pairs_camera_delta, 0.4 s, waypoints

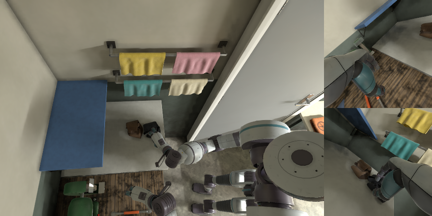R -67 201 1353, -34 -4 94, -35 -92 -17, 28, tips 21 34 153, 30 82 155, 6 82 154. L -124 484 1080, -14 46 87, 95 32 -2, 62, tips 21 -17 153, 30 -99 154, 6 -99 154. Base. Camera 2227, 8 -48 -87

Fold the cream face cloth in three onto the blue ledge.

R: position x=+49 y=+8 z=-95 rotation rx=+4.8 ry=-6.5 rz=-5.1 grip=+21 thumb thumb_x=+0 thumb_y=-11 thumb_z=+0 index index_x=+0 index_y=+11 index_z=+0 middle middle_x=+0 middle_y=+11 middle_z=+0 | L: position x=+0 y=+0 z=+0 grip=-1 thumb thumb_x=+0 thumb_y=+0 thumb_z=+0 index index_x=+0 index_y=+0 index_z=+0 middle middle_x=+0 middle_y=+0 middle_z=+0 | base forward=+0 left=+0 turn_left=+0.0
